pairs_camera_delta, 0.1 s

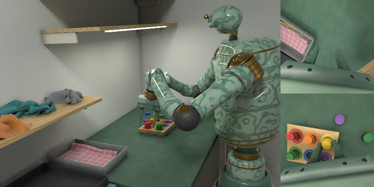R 99 118 1629, -19 95 25, 10 -24 97, 33. L 31 133 1248, -15 95 26, 98 18 -8, 51. Base. Camera 579, -5 -97 -24

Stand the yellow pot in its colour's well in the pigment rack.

R: position x=+0 y=+3 z=+1 grip=-6 | L: position x=+0 y=+0 z=+0 | base forward=+0 left=+0 turn_left=+0.0
